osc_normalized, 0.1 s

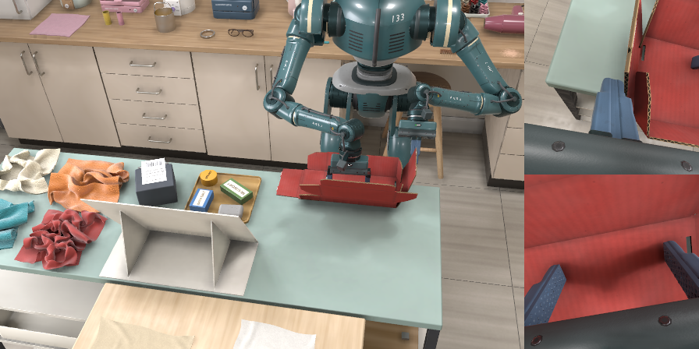R 513 -47 17, 25 1 -97, 2 -100 0, 100. L 414 148 84, 72 0 -70, 0 -100 0, 0. Base. Camera 1845 23 1273, -73 -19 -66, -19 98 -6

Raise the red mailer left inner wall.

[0.000, 0.000, 0.000, 0.000, 0.000, 0.000, -0.82, 0.000, -0.078, 0.014, -0.001, 0.030, 0.001, 1.00, 0.000, 0.000, 0.000]
